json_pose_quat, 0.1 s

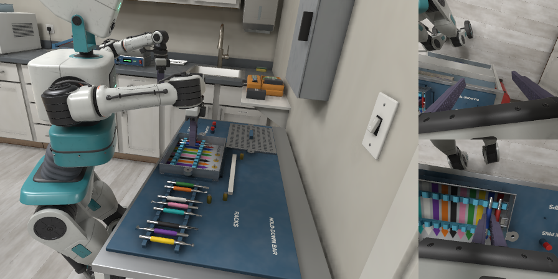R 441 40 39, 0 0 -100, 35 94 0, 11. L 329 400 160, 0 0 -100, 0 100 0, 128. Base. Camera 246 -973 533, 23 88 -42, 97 -22 7
{"right": {"position": [0.441, 0.040, 0.039], "rotation": [0.002, 0.178, 0.984, 0.000], "gripper": 0.011}, "left": {"position": [0.329, 0.400, 0.160], "rotation": [0.001, 0.000, -1.000, 0.001], "gripper": 0.128}, "base": [0.000, 0.000, 0.000]}

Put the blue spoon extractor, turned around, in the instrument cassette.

{"right": {"position": [0.442, 0.040, 0.039], "rotation": [0.002, 0.179, 0.984, 0.001], "gripper": 0.026}}
